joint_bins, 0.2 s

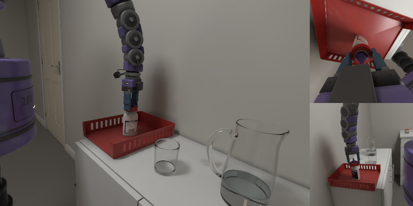R joints -11 17 -3 25 8 9 43, 516 114 942, 0 0 -100, -57 -82 0, 61. Torso joints 213. Camera 400 -610 1134, 29 93 -23, 96 -28 8

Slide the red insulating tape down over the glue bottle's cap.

128 128 128 128 128 128 128 228 128
